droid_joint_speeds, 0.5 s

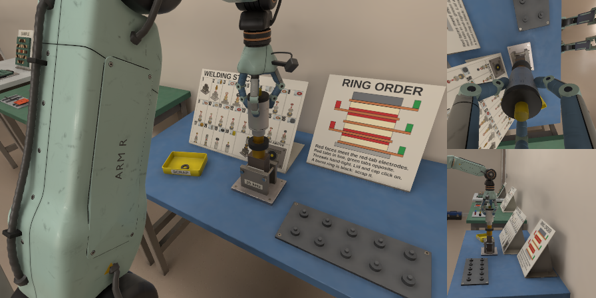R joints -7 12 83 -2 75 -132, 483 52 280, 0 -1 -100, -75 66 0, 46, tips 0 -31 145, 27 16 146, -26 16 146. Torso joints 161. Base. Camera -42 -220 559, 66 50 -57, 55 -83 -8

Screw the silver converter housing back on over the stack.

[0.00, 0.01, -0.01, 0.01, 0.01, 2.03, 0.78, 0.000, 0.000, 0.000, 0.000, 0.000, 0.000, 0.000, 0.000, 0.000, 0.000, 0.000, 0.000, 0.000]
